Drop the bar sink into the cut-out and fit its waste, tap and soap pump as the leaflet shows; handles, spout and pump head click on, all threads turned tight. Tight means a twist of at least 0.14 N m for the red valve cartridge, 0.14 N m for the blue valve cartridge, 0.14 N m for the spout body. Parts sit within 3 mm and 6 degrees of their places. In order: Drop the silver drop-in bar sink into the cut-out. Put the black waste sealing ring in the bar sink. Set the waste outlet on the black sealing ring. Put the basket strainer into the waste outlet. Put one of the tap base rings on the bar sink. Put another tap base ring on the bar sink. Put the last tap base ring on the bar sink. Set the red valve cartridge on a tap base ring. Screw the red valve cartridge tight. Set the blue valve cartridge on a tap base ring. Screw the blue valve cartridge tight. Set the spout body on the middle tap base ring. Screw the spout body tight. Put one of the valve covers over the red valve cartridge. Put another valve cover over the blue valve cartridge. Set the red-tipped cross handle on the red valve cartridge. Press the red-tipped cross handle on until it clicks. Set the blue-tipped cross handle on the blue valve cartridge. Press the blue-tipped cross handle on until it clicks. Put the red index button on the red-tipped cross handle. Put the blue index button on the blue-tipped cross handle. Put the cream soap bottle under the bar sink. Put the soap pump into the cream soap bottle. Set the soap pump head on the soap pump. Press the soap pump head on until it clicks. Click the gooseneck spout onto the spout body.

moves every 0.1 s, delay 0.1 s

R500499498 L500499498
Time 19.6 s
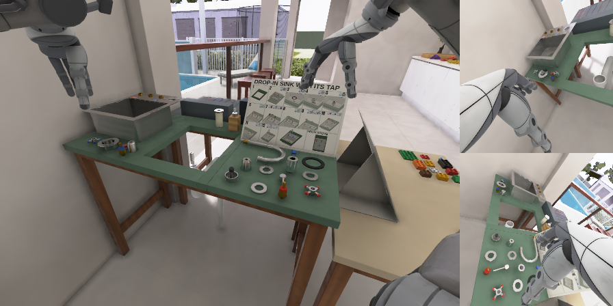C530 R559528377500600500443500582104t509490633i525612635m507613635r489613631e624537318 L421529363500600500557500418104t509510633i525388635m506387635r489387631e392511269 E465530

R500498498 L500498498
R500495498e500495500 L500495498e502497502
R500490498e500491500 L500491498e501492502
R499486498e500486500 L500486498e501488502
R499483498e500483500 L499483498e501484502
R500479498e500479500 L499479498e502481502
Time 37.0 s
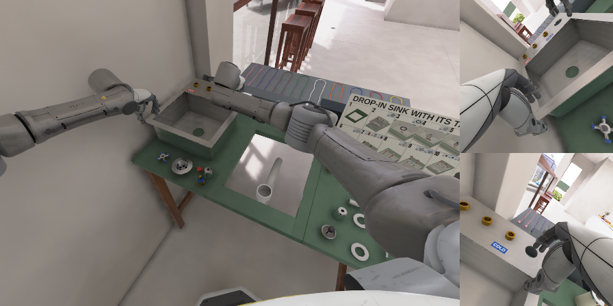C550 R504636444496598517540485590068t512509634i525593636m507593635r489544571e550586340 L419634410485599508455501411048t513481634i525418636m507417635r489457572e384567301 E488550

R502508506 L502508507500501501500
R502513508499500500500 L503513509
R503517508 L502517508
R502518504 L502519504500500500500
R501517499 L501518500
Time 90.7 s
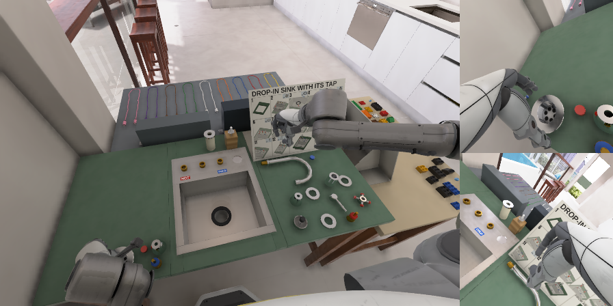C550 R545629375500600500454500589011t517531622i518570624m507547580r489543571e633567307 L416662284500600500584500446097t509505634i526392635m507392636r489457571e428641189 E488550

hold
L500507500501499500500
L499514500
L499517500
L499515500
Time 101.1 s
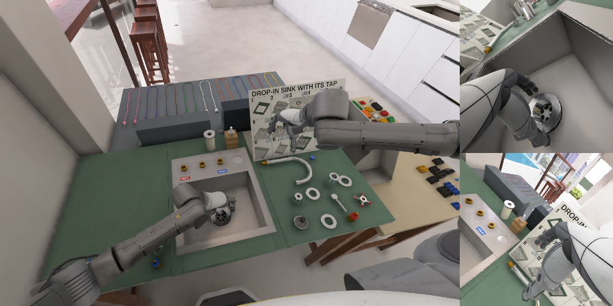C550 R546629373500600500451500587090t510497634i525604636m507603635r489543571e634566306 L490700336501600499412501453091t510502633i526396635m507395635r489457571e410635262 E488550

R511529467500477500500t502510500i500490500m500491500 L490453502500492500500
R513526457500468500500t502511500i500490500m500489500 L481453505500490500500
R513519453500463500500t502511500i500490500m500489500 L472458508500488500500
R511514456500461501500t502510500i500490500m500489500 L466465510500486500500
R509511460499461500500t500503500i500499500m500498500e498461506 L463471511500484500500e493497498
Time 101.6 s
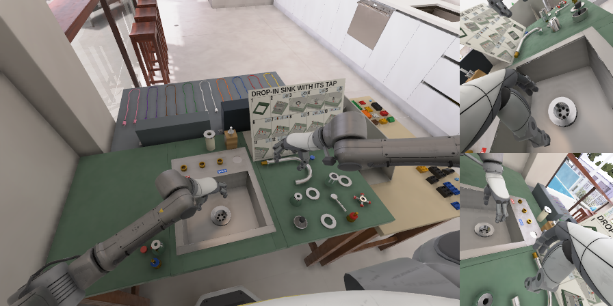C550 R552642354501600500414500551058t513514634i525588636m506588636r489543571e640558297 L481677339502600500421501438091t510502633i526396635m507395635r489457571e403633260 E488550

R509509462499462500500t500498500i500500499m500499500 L463475512500482500500
R510508461499462500500t500501500i500498500m500498500 L462478511500481500500
R510508455499462500500t500501500i500498500m500498500 L459479512500478501500
R510510450499463500500t500508499i500496500m500496499r500500499 L456479513500474501500
R511515449498469500500t500501500i500498500m500499500r500500501 L454479514500470501500
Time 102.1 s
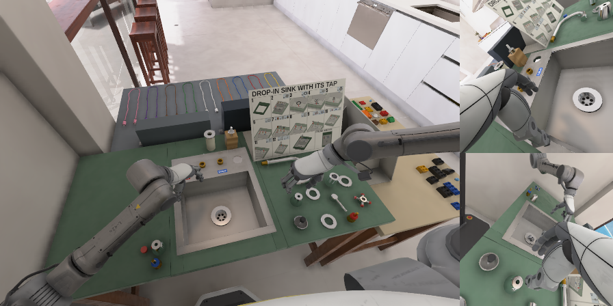C550 R558647333500600501401500484051t513517634i525584636m506584635r489543571e640545298 L461664346502600500448501414091t510502633i526396635m507395635r489457571e398633255 E488550

R510520452498476499500t500502500m500498500r500501500 L452479514500469501500
R507521467499485499500m500500501r500500501 L452479515500469501500
R503519483499492499500 L453479515500470501500
R500512494m500501500 L453479515500471502500
R499505498500499500500 L452479515500473502500
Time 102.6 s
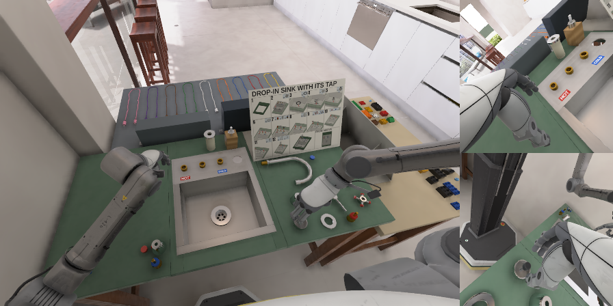C550 R562658316500600500411500454047t513519634i525582636m506582636r489543572e640550298 L436653354501600500502500400091t510502633i526396635m507395635r489457571e400634254 E488550

L453478515500477501500
L453478514500479501500
L453478514500482501500
L453479515500485501500
L453481515500488501500
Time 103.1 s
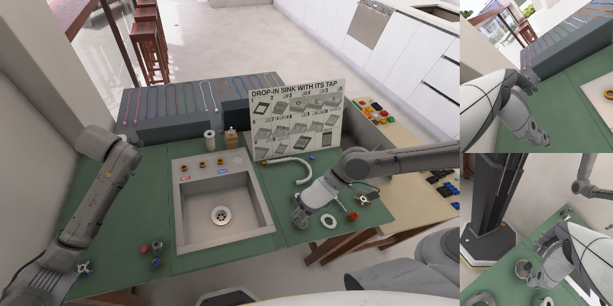C550 R562658316500600500411500454047t513519634i525582636m507583635r489543572e640551298 L411642362501600500540500408091t510502633i526396635m507395635r489457571e399630261 E488550

L454485514500490501500e484483515
L465495510500493501500
L478504505500496500500
L491507501
hold
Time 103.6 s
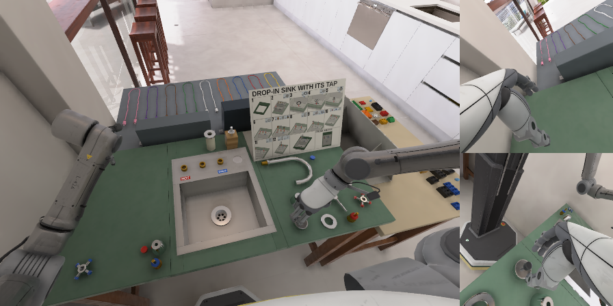C550 R562658316500600500411500454047t513519634i525582636m507583635r489543572e641551298 L393639368501600500552499415091t510502633i526395635m507395635r489457571e394624267 E488550

hold
L500500499
Rt500501500i500499500m500499500
R499504499t501504500i500495500m500495500
R498511499499500499500i500495500
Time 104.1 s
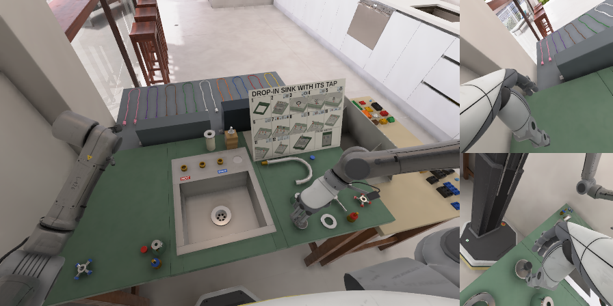C550 R562658316500600500411500454047t513520634i525582636m506583635r489543572e640551298 L393639368500600500552500415091t510502633i526395635m507395635r489457571e394624266 E488550

R499515499t501504500i500495500m500495500e494510510
R499516499t501504500i500494500m500495500
R499510499i500495500m500495500
Rt501503500i500494500m500495500
R500499498t501503500i500494500m500495500
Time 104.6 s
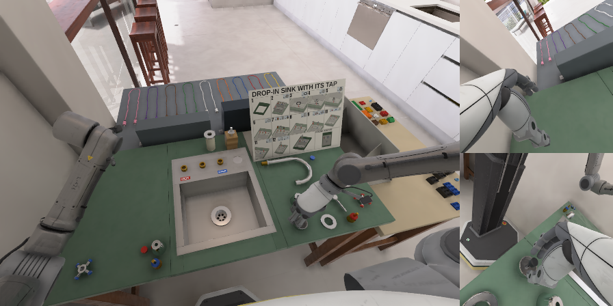C550 R562666316500600499411500454032t514525634i525573636m506574635r489543572e639556300 L393640368500600500552500415091t510502633i526395635m507395635r489457571e394624266 E488550

Rt501503500i500494500m500495500
Rt501503501i500494500m500495500
Rt501504501i500494500m500495500
Rt501504500i500494500m500495500
Rt501506500m500495500
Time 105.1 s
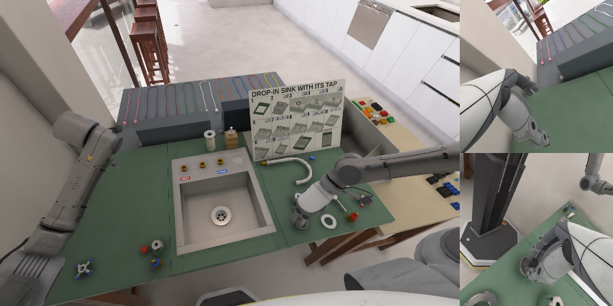C550 R562665316501600499411500454019t515530635i525564636m506567636r489543572e639556300 L393640368500600500552500415091t510502633i526395635m507395635r489457571e394624266 E488550

Rt501506500m500495500
Rt501505500
Rt500504499i500497499m500498499r500500499
R499494499t501508497i499494498m500496497r500500497
R498486499t501509497
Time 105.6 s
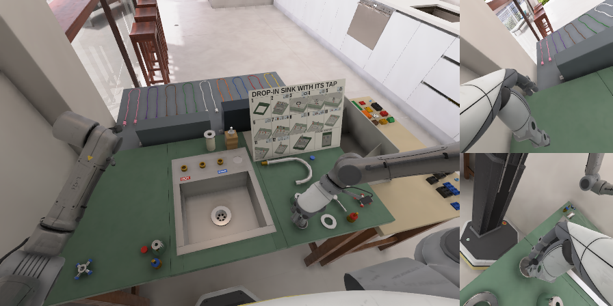C550 R562665316501600499411500454012t516534635i526561636m506563636r489543571e639556301 L393640368500600500552500415091t510502633i526395635m507395635r489457571e394624266 E488550

R491476501t501508497r500500497
R480469504t501510497i499494498m500495498r500500497
R465476509t501510497r500500497
R453490512t501511497i499493498r500500497
R447502514t501512497m500494498r500500497
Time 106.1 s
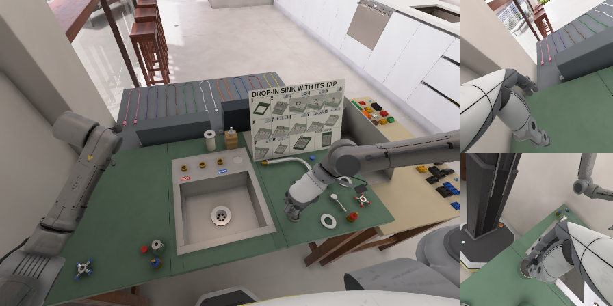C550 R551654319501600499411500454010t516535634i526560635m507562635r489543566e637552303 L393640369500600500552500415091t510502633i526395635m507395635r489457571e394624267 E488550

R446507514t501513497i498493498r500501497e469529536
R447509513501500501500t501513497r500501497e466528534
R448510512t501513496r500501497
R448511512t501513496m499493497r500501498
R448512512t501513496i499492497
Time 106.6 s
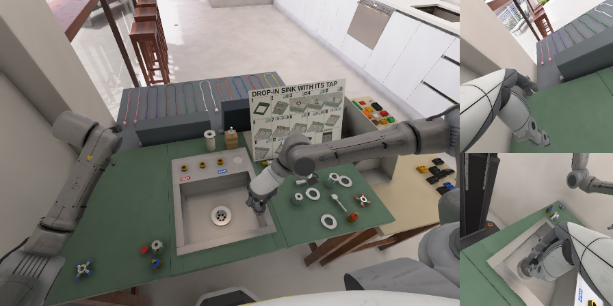C550 R523659327501600499411500454010t516535634i525560636m507562635r489545562e621567320 L393640368500600500552500415091t510502633i526395635m507395635r489457571e394624266 E488550

R449515513t501513496r500502499
R451519512t501513496m500494497
R455526511t501513496
R460533510t501513496e457528511
R472541507t501513496e463529505
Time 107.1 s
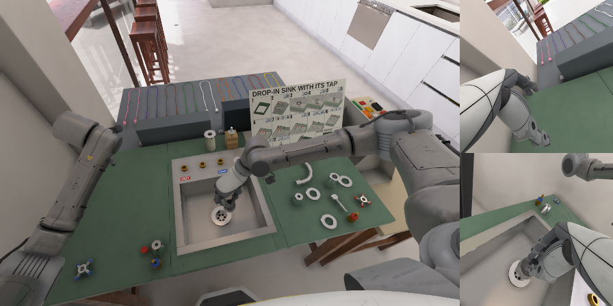C550 R498670334501600499411500454009t516535634i526559636m507562635r489547560e599582331 L393640368500600500552500415091t510502633i526395635m507395635r489457571e394624266 E488550

R484546504t501513496e472530498
R494540501t501513496e482525494
R500529499t501513496e490517494
R502515498t501513496
Rt501513496
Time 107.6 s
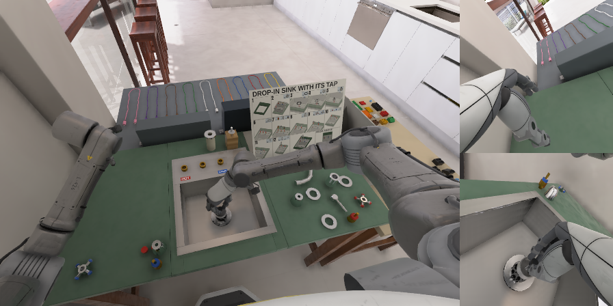C550 R491689335500600499411500454009t516535634i526559636m507562635r489547560e586595331 L393640368500600500552500415091t510502633i526395635m507395635r489457571e394624266 E488550

R500500499t501513496
Rt501513496
Rt501513496
R501502499t501513496
R502506499t501513496
R501510499t501513496
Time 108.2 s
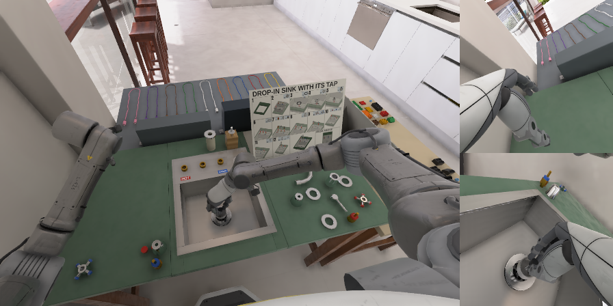C550 R491690336500600500411500454009t516535634i526559636m507562635r489547560e585596331 L393640368500600500552500415091t510502633i526395635m507395635r489457571e394624266 E488550

R501512499t501513496
R501513499t501513496
R501513499
R500510499
R500508499
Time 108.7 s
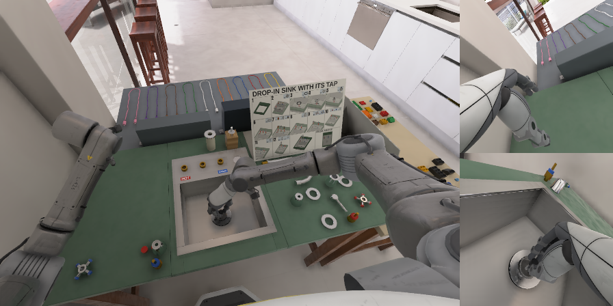C550 R491697335500600500411500454009t516535634i526559636m507562635r489547560e584600329 L393640368500600500552500415091t510502633i526395635m507395635r489457571e394624266 E488550

R500504499
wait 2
Rt501508498i499496499m500497499
Rt500501500i500499500m500499500
Rt500499500i500501500m500501500
hold
Rt500499500i500501500m500501500
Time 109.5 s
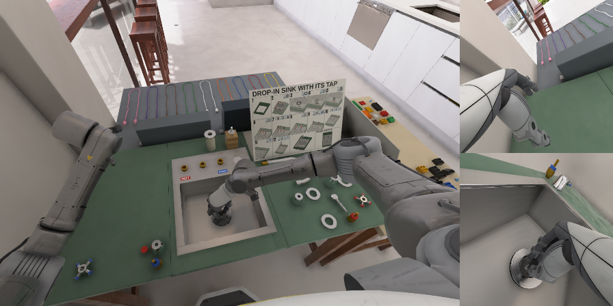C550 R491699336500600500411500454012t516533635i527560636m507563635r489547560e583601329 L393640368500600500552500415091t510502633i526395635m507395635r489457571e394624266 E488550

Ri500501500m500501500
Rt499496500i500505500m500505500
Rt499493499i500512499m500510499r500498504
Ri499512500m500509500r500497507
Rt500497500i499508500m500505500r500497507
Rt500501500r500499506
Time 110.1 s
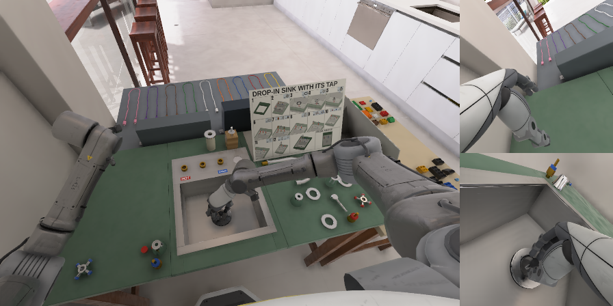C550 R491699336500600500411500454027t515527634i526570635m507572635r489545564e583601328 L393640368500600500552500415091t510502633i526395635m507395635r489457571e394624266 E488550

Rr500500504
Rr500500503
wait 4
R501499499
hold
hold
R501492499
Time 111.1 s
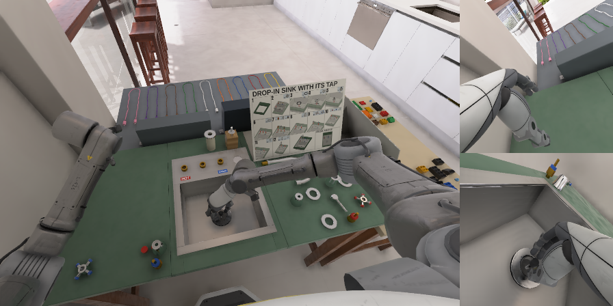C550 R491699336500600500411500454028t515528634i526573635m507573635r489543571e583601328 L393640368500600500552500415091t510502633i526395635m507395635r489457571e394624266 E488550

R501484499
R501480499
R500481499
R500487499
hold
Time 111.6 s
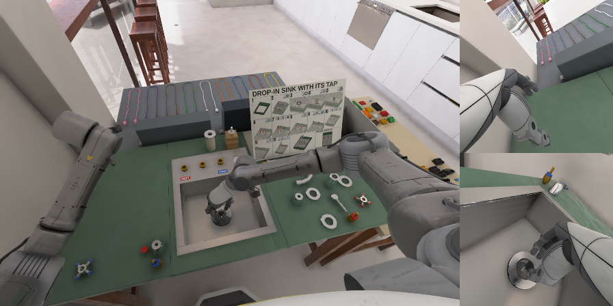C550 R492692336500600500411500454028t515528634i526573635m507573635r489543571e585597330 L393640368500600500552500415091t510502633i526395635m507395635r489457571e394624266 E488550

hold
hold
Rt500499501i500502501m500499500
Rt499491502i499512502m499492496
Rt496478502i496526502m499477475
Rt495468499i493532499m499476458
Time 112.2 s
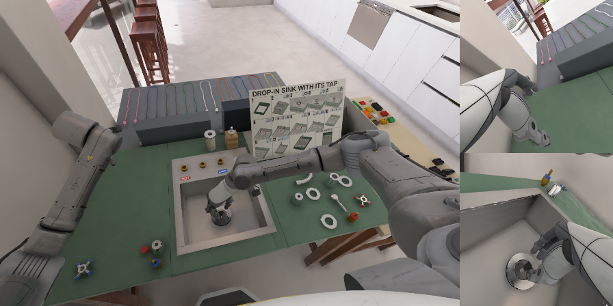C550 R492691336500600500411500454034t514524635i525580637m506568633r489543571e586597330 L393640368500600500552500415091t510502633i526395635m507395635r489457571e394624266 E488550

Rt496470497i493527496m502485454
Ri494515497m501496470
hold
Rm500500496
hold
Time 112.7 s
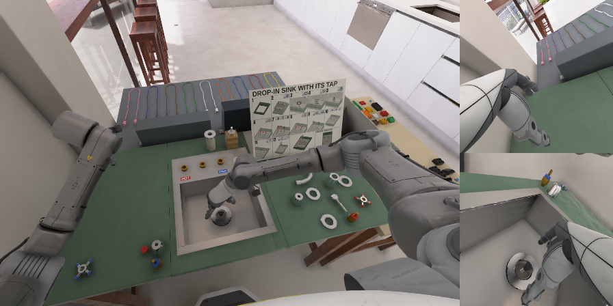C550 R492691335500600500411500454073t509490633i516612634m507547581r489543571e586597330 L393640368500600500552500415091t510502633i526395635m507395635r489457571e394624266 E488550

R500498499t501504501i500494501m500500499
R500492499500501500500t501508501i500491501
R501482499500503500500t502510501i500488501
R507468500500507500500t502511500i500489500e517482503
R515458501500510500500t502510500i500489498
R528458503500513500500t502510496i500489494
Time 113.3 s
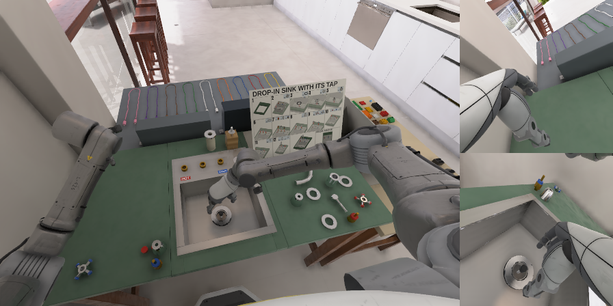C550 R493681336500600500408500460054t511502634i516597635m507547580r489543571e590593330 L393640368500600500552500415091t510502633i526395635m507395635r489457571e394625266 E488550

R540465505500515500500t502510493i500490491
R549475507500518500500t503510490i500490490
R553482507500522500500t502510491i500491494
R554488507499526501500t502510494i501490497
R555491507500529500500t501509498i501490500
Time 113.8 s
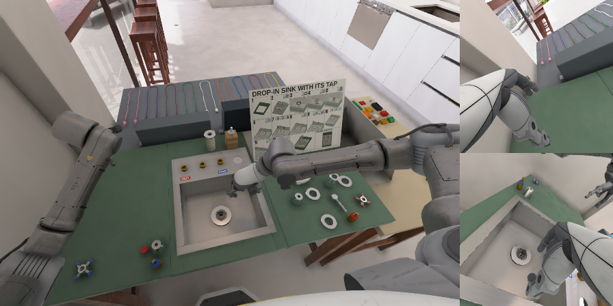C550 R516666339500600500400500492029t514519623i517580624m507547580r489543571e615583320 L393640368500600500552500415091t510502633i526395635m507395635r489457571e394624266 E488550

R556493507500533500500i501495500
R556494507500536500500t501504500i501495500
R556494507500538500500t500503500i500496500
R555494507501539500500t501504500
R555494508501540499500t501504500
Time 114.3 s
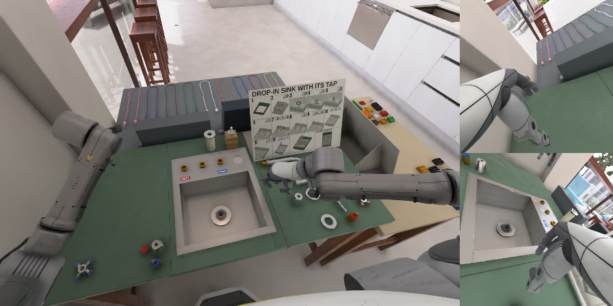C550 R544662344499600499415500553016t516527622i518571624m507547580r489543571e637582294 L393640368500600500552500415091t510502633i526395635m507395635r489457571e394624266 E488550

R556495508501541499500t500501500
R556494508501540499500t500503499i501496498m500500499r500500499
R556494507501538499500t500502500i500499500m500501500r500500501
R555494507500534499500t500503500i500497499r499500500
R556494507500532499500i499502501m500500501r500500501e507495479
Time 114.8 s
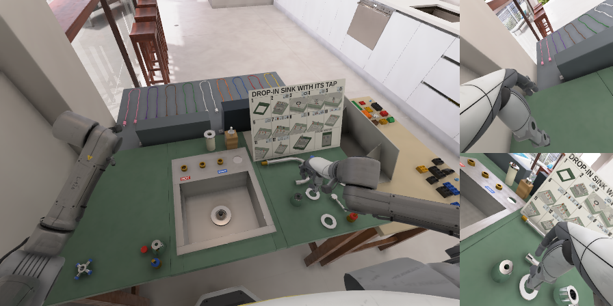C550 R574659349499600500470500595011t516531622i518569623m507547579r489543571e645584270 L393640369500600500552500415091t510502633i526395635m507395635r489457571e394624267 E488550

R556494508500528498500i500501500e507491484
R556495508500524498500e506489487
R555497507501520499500t500499500e505488488
R555501507501518499500
R549513506500515499500
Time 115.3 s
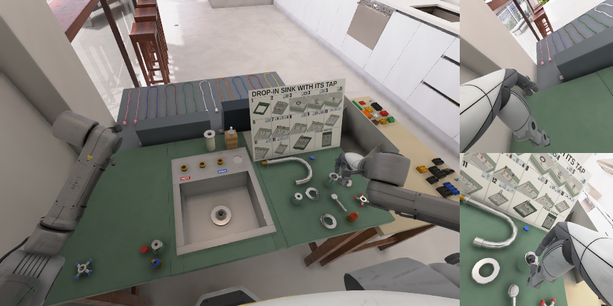C550 R603657353499600500514500599010t517532622i518570624m507547580r489543571e649578260 L393640369500600500552500415091t510502633i526395635m507395635r489457571e394624267 E488550

R539525505500512499500
R523528502500508499500
R509523500500505499500
R501514498
hold
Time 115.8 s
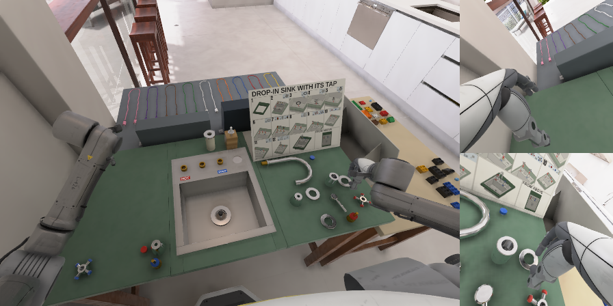C550 R616668355499600499530501596011t517531622i518570624m507547580r489543571e647585257 L393640369500600500552500415091t510502633i526395635m507395635r489457571e393624267 E488550

hold
hold
R499503499
R499509499
R499514499
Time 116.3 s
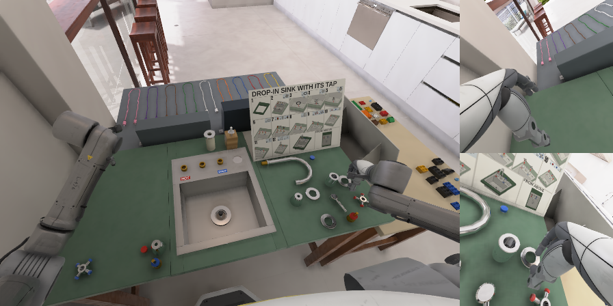C550 R616670355500600500530500596011t517531622i518570624m507547580r489543571e647587257 L393640369500600500552500415091t510502633i526395635m507395635r489457571e394624267 E488550

R499516499
R499515499501500500500
R499511499
R499505498e498504502
R499502498
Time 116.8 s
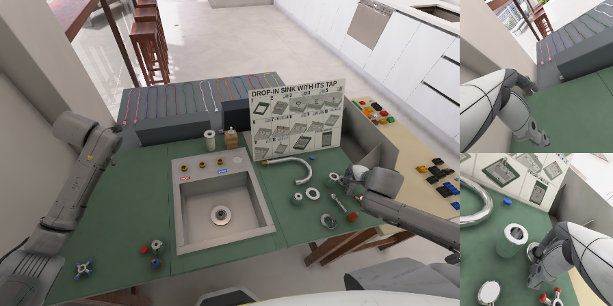C550 R616677356500600501530499595010t517531622i518569623m507547580r489543571e644594256 L393640369500600500552500415091t510502633i526395635m507395635r489457571e394624267 E488550

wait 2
Rt500501500i500500501
Rt501504500i500496501
hold
Rt500504501
Rt501504500i501496500
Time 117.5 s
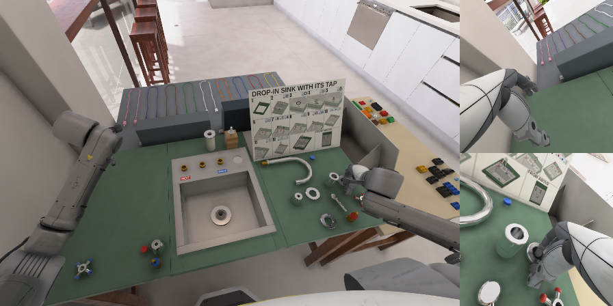C550 R616677356500600501530499595007t517534622i518568623m507547580r489543571e644594256 L393640369500600500552500415091t510502633i526395635m507395635r489457571e394624267 E488550

Rt501505500i501496500
Rt501505500i501496501
Rt501504500i500496501
Rt500499500i499501501
Rt500504498i500497498m500500499r500500499
